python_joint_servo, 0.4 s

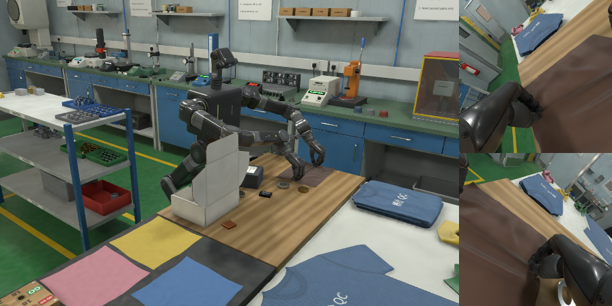R joints 84 11 -98 87 44 -71 82, 537 44 837, 0 0 -100, 100 8 0, 0, tips 14 40 126, 22 52 126, 4 52 126, -13 47 122, -28 49 109. L joints 59 54 -66 106 39 -69 58, 525 255 837, 0 0 -100, -100 -8 0, 0, tips 14 -38 125, 21 -50 126, 4 -50 126, -13 -47 121, -28 -49 110. Torso joints 268. Base. Camera 1434 -1524 1659, -61 70 -36, 75 66 1
right.servo_j([1.460, 0.193, -1.704, 1.512, 0.765, -1.246, 1.434])
right.gripper.move(0.000)
right.move_thumb(0.014, 0.040, 0.126)
right.move_index(0.022, 0.052, 0.126)
right.move_middle(0.004, 0.052, 0.126)
right.move_ring(-0.013, 0.047, 0.122)
right.move_little(-0.028, 0.049, 0.109)
left.servo_j([1.034, 0.935, -1.158, 1.856, 0.685, -1.210, 1.020])
left.gripper.move(0.000)
left.move_thumb(0.014, -0.038, 0.125)
left.move_index(0.021, -0.050, 0.126)
left.move_middle(0.004, -0.050, 0.126)
left.move_ring(-0.013, -0.047, 0.121)
left.move_little(-0.028, -0.049, 0.110)
torso.move(0.268)
base.move(0.000, 0.000, 0.000)

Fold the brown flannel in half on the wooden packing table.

right.servo_j([1.501, 0.199, -1.670, 1.541, 0.791, -1.301, 1.429])
right.move_thumb(0.017, 0.066, 0.115)
right.move_index(0.020, 0.037, 0.120)
right.move_middle(0.005, 0.045, 0.122)
right.move_ring(-0.013, 0.048, 0.122)
right.move_little(-0.028, 0.050, 0.109)
left.servo_j([1.079, 0.947, -1.131, 1.891, 0.729, -1.262, 0.988])
left.move_thumb(0.017, -0.064, 0.115)
left.move_index(0.020, -0.037, 0.120)
left.move_middle(0.005, -0.042, 0.122)
left.move_little(-0.028, -0.050, 0.110)
